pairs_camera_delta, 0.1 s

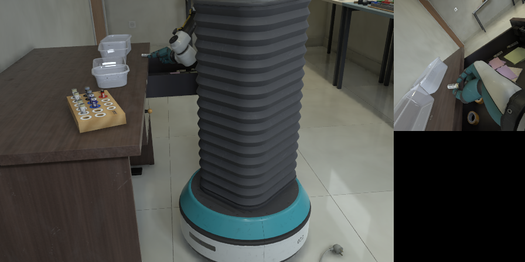R -208 -346 1701, -95 14 27, 19 -41 89, 8, tips 15 30 124, 16 63 125, 6 43 73, -10 40 65, -21 39 59. Base. Camera 1141, -3 -91 -42

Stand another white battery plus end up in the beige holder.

position x=+1 y=+1 z=+0 rotation rx=+0.0 ry=+0.0 rz=-0.1 grip=-1 thumb thumb_x=+0 thumb_y=-2 thumb_z=+1 index index_x=+0 index_y=+3 index_z=+1 middle middle_x=+0 middle_y=+0 middle_z=+1 ring ring_x=+0 ring_y=+0 ring_z=+1 little little_x=+0 little_y=+0 little_z=+1 | base forward=+0 left=+0 turn_left=+0.0
